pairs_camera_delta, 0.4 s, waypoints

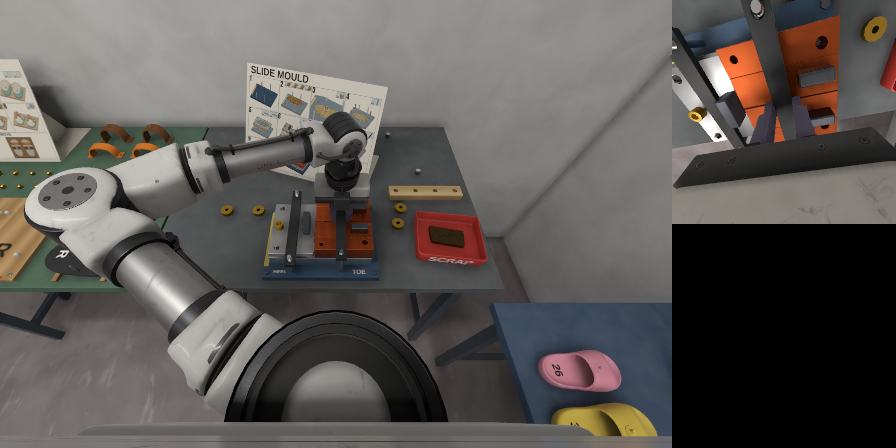R 12 -19 641, 0 58 82, 100 0 0, 24. Base. Head 0 54. Camera 608, 0 -58 -81

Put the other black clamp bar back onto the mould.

position x=+1 y=+2 z=+3 rotation rx=+0.2 ry=+0.0 rz=-0.3 grip=-24 | base forward=+0 left=+0 turn_left=+0.0 | head pan=-0.1 tilt=+0.0
